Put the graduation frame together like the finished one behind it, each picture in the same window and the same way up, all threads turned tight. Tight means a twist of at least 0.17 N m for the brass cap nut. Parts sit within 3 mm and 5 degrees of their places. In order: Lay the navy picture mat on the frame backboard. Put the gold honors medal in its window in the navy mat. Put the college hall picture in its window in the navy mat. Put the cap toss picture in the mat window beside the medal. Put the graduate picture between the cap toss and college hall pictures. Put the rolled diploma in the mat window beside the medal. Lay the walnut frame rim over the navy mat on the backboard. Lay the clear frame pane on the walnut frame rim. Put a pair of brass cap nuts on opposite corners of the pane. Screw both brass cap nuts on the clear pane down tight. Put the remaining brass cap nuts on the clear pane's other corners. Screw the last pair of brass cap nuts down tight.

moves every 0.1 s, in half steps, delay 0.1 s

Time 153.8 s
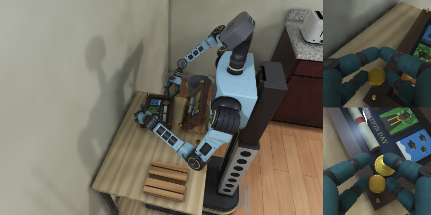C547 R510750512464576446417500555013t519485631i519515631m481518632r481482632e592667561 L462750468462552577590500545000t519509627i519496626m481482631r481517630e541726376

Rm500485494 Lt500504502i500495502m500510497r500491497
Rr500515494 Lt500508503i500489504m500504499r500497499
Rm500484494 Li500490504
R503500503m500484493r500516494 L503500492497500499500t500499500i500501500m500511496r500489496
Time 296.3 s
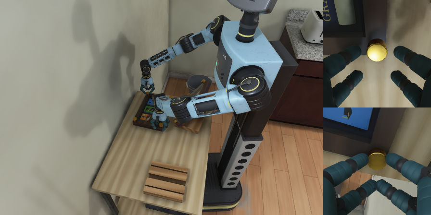C547 R470757531500600505400500507019t518482630i519518631m481505627r481493627e539668535 L493758449499600495595500470038t518527631i519473631m481473631r481526631e521660395

R522498493501642499500i500485494m500498499r500503499e510510495
R521498489501642501500i500486495e510510495
R516498485501642499500i500489496m500498499r500503499e508510491
R513498480500642500500t500503499i500495498m500499500r500501500
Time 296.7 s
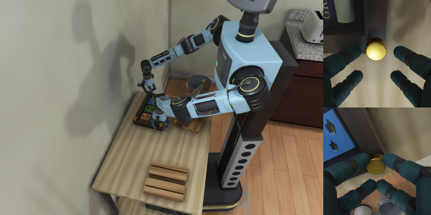C547 R474757530504600503440500580010t518486630i519512629m481505627r481492627e541670535 L493758450499600495595500470038t518527631i519473631m481473631r481526631e521660395

R510498477500642500500t500499500i500501500m500499500r500501500 L503498497
R506498476500636500500t500495501i500505501m500501500r500499500
R506498481501600499500t500493501i500506501m500503500r500497500
Rt500492501i500507501m500505500r500495500
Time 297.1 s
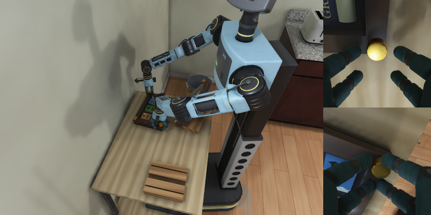C547 R474757527505600500501500600011t518486629i519513629m481506628r481492628e542672533 L493758450499600495595500470038t518527631i519473631m481473631r481526631e521660394

R508498494500526500500t500492501i500511501m500514502r500488502
Rt500494501i500512501m500515503r500487503
Rt500496501i500513501m500513503r500489503
R504498498500500500500i500510501m500508502
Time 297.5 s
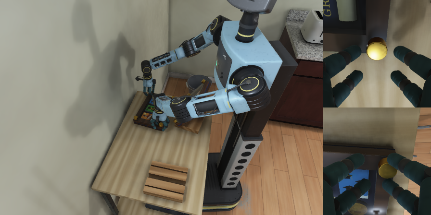C547 R475757526505600499527500596033t518476631i519525631m481519630r481480630e543673532 L493758449499600495595500470038t518527631i519473631m481473631r481526631e521660394

Ri500504500m500505501r500496500
R500500492t500499500i500498500r500497500
R500502489500498500500i500496500
R500502489i500496500
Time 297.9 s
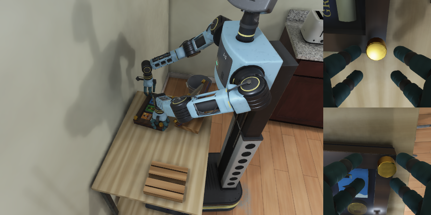C547 R475757525505600499527500596039t518474631i519530631m481525631r481475631e543673532 L493758449499600495595500470038t518527631i519473631m481473631r481526631e521660394

hold
R503500494i500497500
Rt500506500i500499500m500494500r500506500
Rt500512500m500488500r500512500
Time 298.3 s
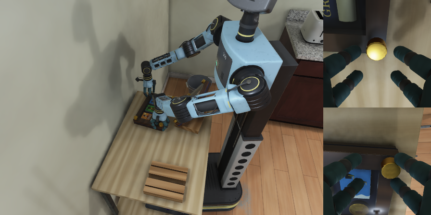C547 R474758525505600499526500597038t518474631i519528631m481525631r481474631e543673531 L493758450499600495595500470038t518527631i519473631m481473631r481526631e521660394

Rt500512500m500488500
Rt500502499i500493499m500496499r500503499
Rt500508495i500476493m500485492r500515493
Rt500518489i500460481m500471481r500530481
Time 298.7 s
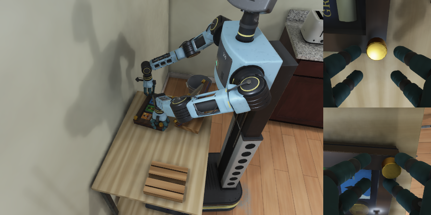C547 R474758525505600499526500597027t518484631i519528631m481515630r481484630e543673531 L493758449499600495595500470038t518527631i519473631m481473631r481526631e521660394

Rt500525484i500452470m500464472r500537472
Rt500522487i500459472m500469476r500532476
Rt500515492i500474482m500472480r500528479
Rt500510496i500481489m500479487r500521486
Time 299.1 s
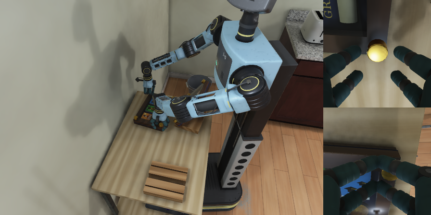C547 R475758524505600499526500597000t518496624i519506624m481504625r481495625e543674531 L493758449499600495595500470038t518527631i519473631m481473631r481526631e521660394

Rt500489507i500509507m500511506r500490506
Rt500489506i500509506
Rt500490504i500510504m500509504r500491504
Rt500503498i500498498m500495497r500505497
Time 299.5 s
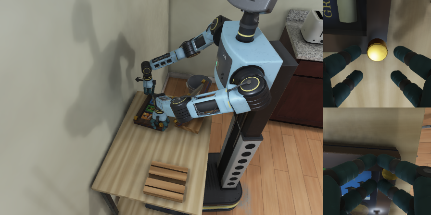C547 R474758524505600498526500597003t518489630i519509628m481510629r481490629e542673531 L493758449499600495595500470038t518527631i519473631m481473631r481526631e521660394

Rt500516492i500481489m500477487r500523487
R504498498500514500500t500524486i500469479m500467477r500534476
R503498494501530501500t500519488i500473480m500472478r500529478
R500498492501542501500t500512493i500481488m500479486r500521486
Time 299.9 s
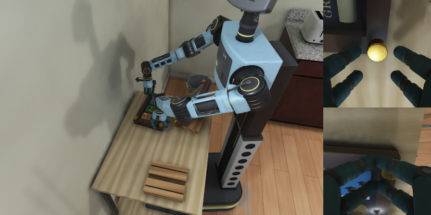C547 R475758524505600498529500596000t518494626i519504626m481504626r481495627e543674531 L493758450499600495595500470038t518527631i519473631m481473631r481526631e521660395

R498498490500544500500t500490505i500511506m500511505r500489505
R500498494500532500500t500490504i500509504m500509504r500492503
R501498496
Rt500501499i500501500m500497498r500503498
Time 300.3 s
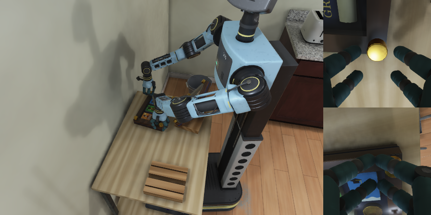C547 R474758523504600498547500588002t518488630i519506627m481509629r481490629e543674530 L493758449499600495595500470038t518527631i519473631m481473631r481526631e521660394

Rt500514494i500487493m500481490r500519490
Rt500524487i500474482m500468478r500533478
Rt500524484i500470475m500468473r500533473
Rt500518488i500475480m500473478r500528478 Lt500502500i500498500m500498500r500503500
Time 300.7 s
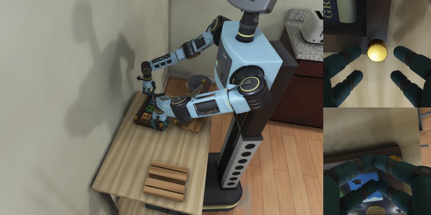C547 R474758523504600497550500587000t518493627i519502625m481505626r481495626e543675530 L493758450499600495595500470038t518527631i519473631m481473631r481526631e521660395

Rt500508494i500487490m500484488r500516488
Rt500490502i500510502m500508501r500492501 Lr500502500
Rt500476504i500529506m500527505r500473505
Rt500476505i500530507m500528506r500472506
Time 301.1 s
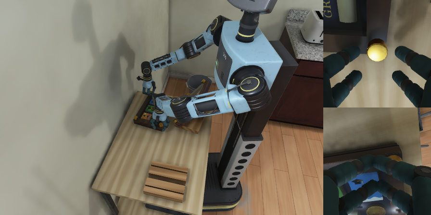C547 R474758523505600497550500587000t518490627i519503624m481506626r481494626e543675530 L493758449499600495595500470041t518529631i519472631m481472631r481529631e521660395

Rt500485503i500528506m500520504r500480504
Rt500496501i500528506r500492501
Ri500529505m500502500
R510502507i500529504r500500499
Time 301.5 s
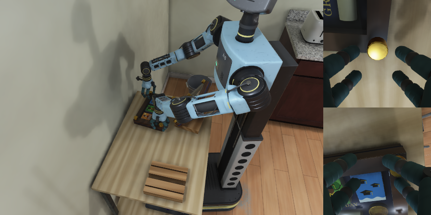C547 R473757522504600498549500587032t518468632i519516628m481531631r481469632e543675530 L493758449499600495595500470041t518529631i519471631m481471631r481529631e521660394

Rt500501500i500520501m500498500r500501500
Rt500502499r500501500
Ri500495500r500501500
Ri500488500r500501500
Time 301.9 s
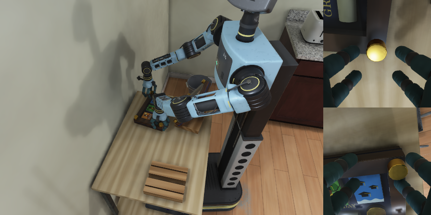C547 R474758524504600497550500587058t518470631i519544632m481530631r481469631e543675530 L493758450499600495595500470041t518529631i519471631m481471631r481529631e521660395

R501494499i500487499 L503494497
R501490499i500491499r500501500 L501490499
R503482497t500501500i500492499m500499500r500501500 L501482499
R503476497i500493499r500501500 L503478497
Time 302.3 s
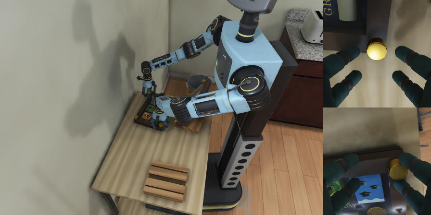C547 R474757523505600497549500587046t518470631i519533631m481530631r481470631e543674531 L493757450498600495595500470041t518529631i519471631m481471631r481529631e521659394

R503472497i500493499m500498500 L503474497
R503474497 L503476497
R504480498i500498500m500499500 L503482497e497498492
Ri500502501 L504490498
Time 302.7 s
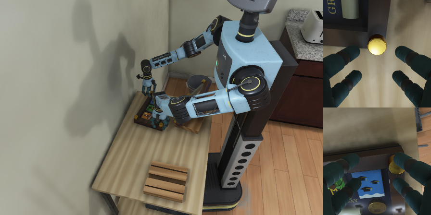C547 R474754523504600498549500587039t518471631i519526631m481529631r481470631e544674532 L493754449498600495595500470041t518529631i519471631m481471631r481529631e519658392

hold
Ri500502500
R501498499
hold
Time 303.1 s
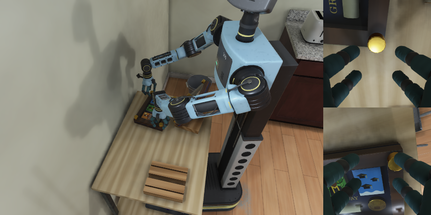C547 R474753523505600497550500587041t518471631i519529631m481529631r481470631e544674533 L493753449499600495595500470041t518529631i519471631m481471631r481529631e519658391

R503498500
R513498504 L503504500t500497500i500506499m500506499r500494499
R523496507 L501508501t500498500i500501500m500502500r500498500
R533496514e524492524 L501514501t500496500i500507499m500507499r500493499
R539498517i500499500m500498500r500501500 L501518501t500500501i500499500m500499500r500501500
R535502515t500504500i500493499m500492499r500507499 L503518500
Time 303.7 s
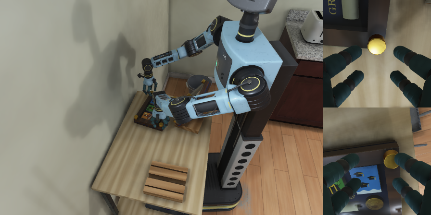C547 R476753524504600498549500587041t518471631i519529631m481529631r481470631e547674534 L493754450499600495595500470036t518527631i519475630m481475631r481525631e520659392

R530508511t501500500i500499500m500499500r500501500 L503516500t500501500i500497501
R520514508t500505499i500492498m500492498r500509498 L503510497
R513520504t500500501i500502500m500502500r500499500
R506520500t500500501m500503500 L501502496
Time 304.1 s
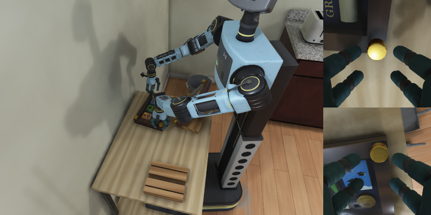C547 R481754527504600498549500587033t519474630i519524630m481523630r481476630e550673537 L493757450499600495595500470038t518527631i519473631m481474631r481526631e521660394

R501518499
Rt500499500i500502501
hold
hold
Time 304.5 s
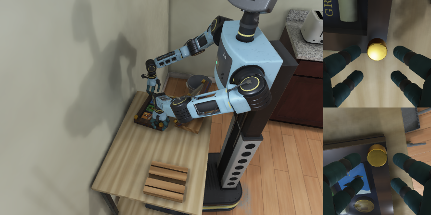C547 R481757527505600497550500587038t519473632i519527631m481527631r481473631e550674536 L493757450499600495595500470038t518527631i519473631m481474631r481527631e521660394

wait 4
R501500499
hold
hold
hold
R503500500500484500500t500502500i500498500m500499500r500501500
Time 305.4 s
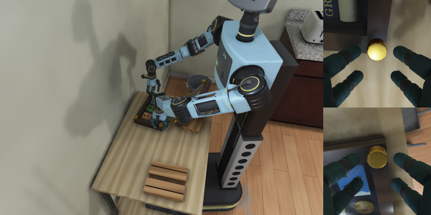C547 R481757527505600497549500587038t519473631i519527631m481527631r481473631e550674536 L493757450499600495595500470038t518527631i519473631m481474631r481527631e521660394

R504502501500470500500t500507500i500494500m500495500r500505500
R504502501500470500500t500513500i500488500m500489500r500511500
Rt500512500i500488500m500489500r500511500
R503498500500490500500t500506500i500495500m500490500r500510500
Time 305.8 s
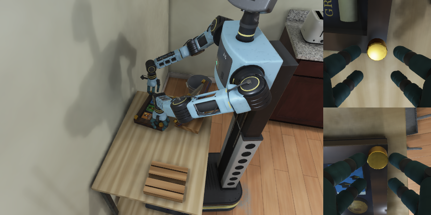C547 R481758527505600498538500593021t519483632i519520632m481518631r481482631e549673536 L493757450499600495595500470038t518527631i519473631m481474631r481527631e521660394

Rt500500499i500500499m500495500r500505500
Rt500509497i500489496m500493498r500507498
Rt500521491i500471486m500478488r500522488
Rt500530484i500458474m500466476r500535476
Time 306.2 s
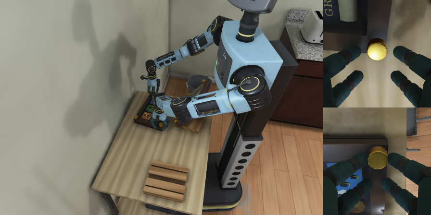C547 R481758528505600498536500593019t519484632i519519631m481507628r481493628e549673536 L493757450499600495595500470038t518527631i519473631m481474631r481527631e522660394

R504498498501502501500t500532481i500456470m500469476r500531476
R503498497501516501500t500530483i500457472m500473480r500527480
R501498496501530501500t500529484i500458473m500474481
R500498494500542500500
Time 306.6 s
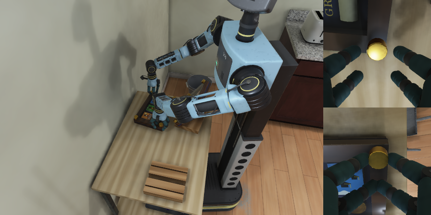C547 R481758527505600498539500592017t519485631i519518631m481505627r481495627e550673536 L493757450499600495595500470038t518527631i519473631m481474631r481527631e521660394

R500498494500544500500
R500498494500534500500
hold
hold
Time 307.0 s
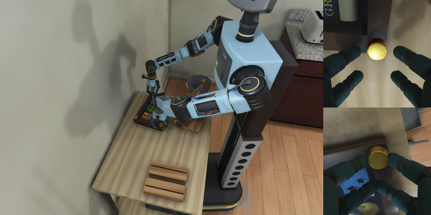C547 R481758527504600497556500583017t518485631i519518631m481505627r481495627e550674535 L493757450499600495595500470038t518527631i519473631m481474631r481527631e521660394

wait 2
Rt501522489i500466482m500479487r500521487
Rt500508497i500487496m500493496r500508496
Rt500499500i500501500m500501500r500499500
Rt500497500i500503500m500503500r500497500
Rt500496500i500505500m500504500r500495500
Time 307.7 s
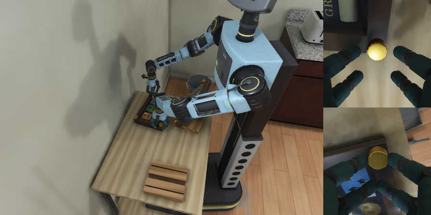C547 R481758526504600497558500581021t517483631i519520631m481507627r481493627e550675535 L493757450499600495595500470038t518527631i519473631m481474631r481527631e521660394

Rt501490499i500511499m500514502r500485502
Rt501490499i500507499m500516503r500484503
Rt501494500i500503500m500514503r500486503
Rt500499500i500499500m500509502
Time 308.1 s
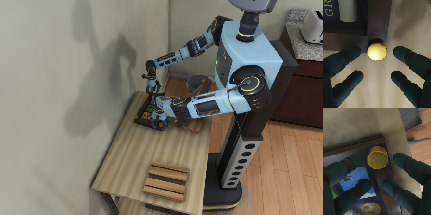C547 R481758527504600497559500581040t518473630i519528631m481520629r481480629e550675535 L493757450499600495595500470038t518527631i519473631m481474631r481527631e522660394

Rr500495501
hold
hold
R506498503500470500500t500502500i500496500m500497500r500504500 L504502498500486500500t500498500i500504499m500503500r500497500
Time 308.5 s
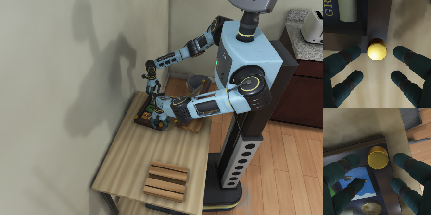C547 R481758526504600497559500581039t518473631i519527631m481526631r481474631e550675535 L493757450499600495595500470038t518527631i519473631m481474631r481527631e521660394

R507498507500442500500t500507499i500488497m500488497r500513497 L506504497500476500500t500492498i500512497m500511498r500489498
R509498508500442500500t500504500i500495500m500496500r500505500 L507504498500476500500t500495500i500505500m500504500r500496500
Rt500504501i500496501m500497501r500503501 Lt500496501i500503501m500503501r500497501
Rt500503501i500498501m500498501r500502501 Lt500497501i500502501m500502501r500498501
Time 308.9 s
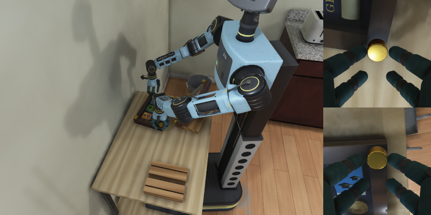C547 R482758528505600498536500593027t518478631i519521631m481520630r481481630e550674536 L493758450499600495598500480026t518521631i519479631m481479630r481521630e522661395

Rt500504501i500496501m500497501r500503501 Lt500496501i500504501m500503501r500497501
R501498499500498500500t500505500i500495500m500496500r500504500 Lt500495500i500505500m500504500r500496500
Rt500506500i500500499m500496500r500505500 Lt500499500i500499500m500505500r500495500
Rt500500499i500500499m500495500r500505500 Lt500500499m500505500r500495500
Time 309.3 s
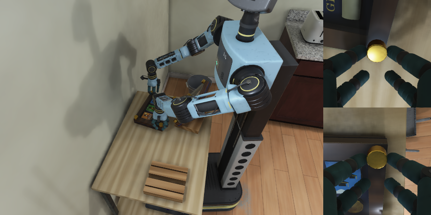C547 R482758528505600498534500594022t518481632i519519632m481516631r481485631e550673536 L494758450499600495598500481022t518518632i519480632m481483631r481517631e522661395

Rm500495500r500505500 Lm500505500r500495500
Rm500495500 Lm500505500r500495500
Rt500514496i500483494m500485493r500515493 Lt500490496i500516494m500513494r500487494
Rt500522491i500472487m500475485r500525485 Lt500477490i500534483m500529482r500471482
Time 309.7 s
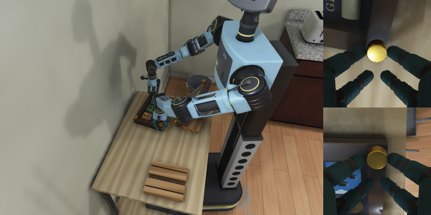C547 R482758528505600498534500594023t518481631i519519631m481511631r481490631e550673536 L494758450499600495598500481023t518519631i519480631m481489631r481511631e522661395

Rt500518493i500477490m500483490r500518489 Lt500468481i500545468m500538468r500462468
Rt501518492i500474487m500483489r500518489 Li500545468m500534471r500466471
R501496499500506500500t501521491i500469484m500479487r500522486 L501498499501506501500t501469482i500545467
R500496494500540500500t501524488i500465480m500475483r500526482 L496496499501538501500
R495496490501570501500t500527486i500462476m500472479r500529478e500508492 L492496500500568500500
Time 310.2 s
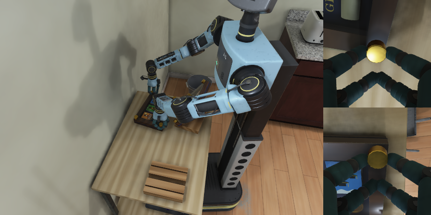C547 R482758528505600498534500594018t518483630i519518630m481505628r481495628e550674536 L494758450499600495598500480017t518516629i519482631m481495627r481505627e522661395

R495498490501570501500t500530483i500458471m500468474r500532473e500506492 L490496502500566500500
Rt500524488i500465480m500473481r500527481 L496496502500546500500t499476488i500537478m500527480r500473480
Rt501508497i500487495m500490495r500510495 Lt499491497i500514495m500510495r500490495
Rt501499500i500501500m500501500r500499500 Lt499501500i500499500m500499500r500501500
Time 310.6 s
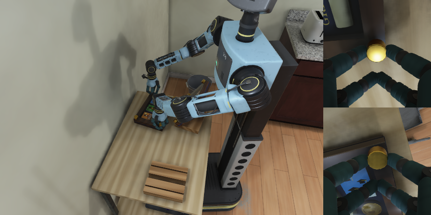C547 R481758526504600497562500578018t517484630i519518630m481505628r481495628e550674535 L492758450497600495587500451018t520516630i519482631m481495627r481505627e522660395

R501496499500504500500t501497500i500503500m500503500r500497500 L501498499t499503500i500497500m500497500r500503500
Rt501495500i500505500m500505500r500495500 Lt499505500i500496500m500496500r500504500
Rt501489500i500511500m500516502r500484502 Lt499511501i500491500m500484502r500515502
Rt500490500i500508500m500516502r500483502 Lt499510501i500493500m500483503r500517503
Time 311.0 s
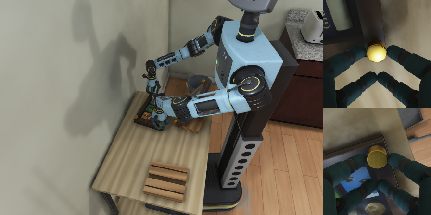C547 R481758526504600497564500577027t518479630i519522631m481510628r481491628e550674535 L492758450497600495586500449027t519521630i519478631m481491628r481509628e522660395

Rt500496500i500503500m500514502r500486502 Lt500504501i500497500m500486503
Rr500492501 L503498497m500492501r500508501
Lt500499500r500505501
Rr500497500 Lm500497500
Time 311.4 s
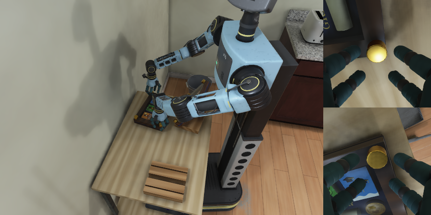C547 R481758526504600497564500577039t519472631i519527631m481525630r481476631e550674535 L492758450497600495586500449038t519527631i519473631m481476631r481524631e522660395

hold
Rm500501500
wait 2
R501498499500504500500t500502500i500496500m500496500r500504500 L507498495500468500500t500499500i500501500m500501500r500499500
R501500499500508500500t500509498i500486497m500486497r500514497 L511498494500442500500t500495500i500505500m500504500r500495500
